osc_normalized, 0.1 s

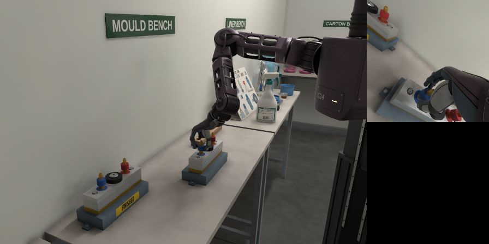R 440 -234 123, -2 -3 -100, 69 -73 0, 33, tips 13 17 104, 19 62 106, 5 63 106, -9 35 50, -18 34 45. Base. Camera 703 755 559, -19 -93 -32, -98 19 0

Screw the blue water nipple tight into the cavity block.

[-0.003, -0.002, 0.000, 0.000, 0.002, 0.312, 0.20, 0.000, 0.000, 0.000, 0.000, 0.000, 0.000, 0.000, 0.000, 0.000, 0.000, 0.000, 0.000, 0.001, -0.009, 0.000, 0.000, 0.000, 0.000]
